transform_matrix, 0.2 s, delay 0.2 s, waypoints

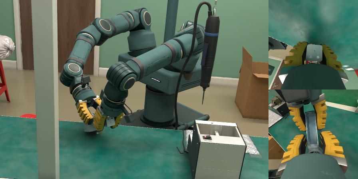R 679 302 74, 4 87 -49, 100 -6 -2, 38. L 682 354 71, -1 -32 -95, 99 -15 5, 27. Camera 1327 1143 615, -64 -67 -38, -74 67 7
right matrix: 0.042 0.998 0.045 0.679 0.485 -0.060 0.872 0.302 0.873 -0.015 -0.487 0.074; gripper: 0.038
left matrix: 0.160 0.987 -0.007 0.682 0.933 -0.154 -0.324 0.354 -0.321 0.046 -0.946 0.071; gripper: 0.027

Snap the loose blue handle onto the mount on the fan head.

right matrix: 0.045 0.998 0.043 0.678 0.487 -0.059 0.871 0.293 0.872 -0.019 -0.489 0.079; gripper: 0.035
left matrix: 0.171 0.985 -0.006 0.682 0.933 -0.165 -0.319 0.354 -0.315 0.049 -0.948 0.071; gripper: 0.016
